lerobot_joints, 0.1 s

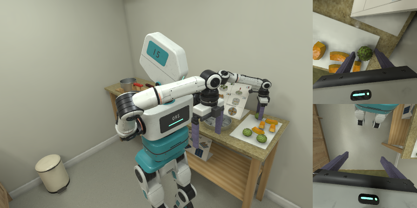R joints 139 13 -101 84 -43 97 -111, 372 -20 319, 0 0 -100, 0 100 0, 128. L joints 28 105 -54 60 115 -76 -7, 231 759 38, 0 0 -100, -59 81 0, 78. Torso joints 372. Base. Camera 759 -508 800, -75 48 -45, 58 81 -9
{"right_j1.pos": 139.2, "right_j2.pos": 12.9, "right_j3.pos": -101.1, "right_j4.pos": 83.7, "right_j5.pos": -42.7, "right_j6.pos": 97.0, "right_j7.pos": -111.1, "right_grip.pos": 100, "left_j1.pos": 28.2, "left_j2.pos": 105.2, "left_j3.pos": -53.8, "left_j4.pos": 59.9, "left_j5.pos": 114.6, "left_j6.pos": -76.2, "left_j7.pos": -7.3, "left_grip.pos": 61, "t1.pos": 372.2, "forward.pos": 0.0, "left.pos": 0.0, "turn_left.pos": 0.0}

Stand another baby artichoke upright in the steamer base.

{"right_j1.pos": 139.2, "right_j2.pos": 12.9, "right_j3.pos": -101.1, "right_j4.pos": 83.7, "right_j5.pos": -42.7, "right_j6.pos": 97.0, "right_j7.pos": -111.1, "right_grip.pos": 100, "left_j1.pos": 28.2, "left_j2.pos": 105.2, "left_j3.pos": -53.6, "left_j4.pos": 59.9, "left_j5.pos": 114.6, "left_j6.pos": -76.3, "left_j7.pos": -7.2, "left_grip.pos": 29, "t1.pos": 372.2, "forward.pos": 0.0, "left.pos": 0.0, "turn_left.pos": 0.0}
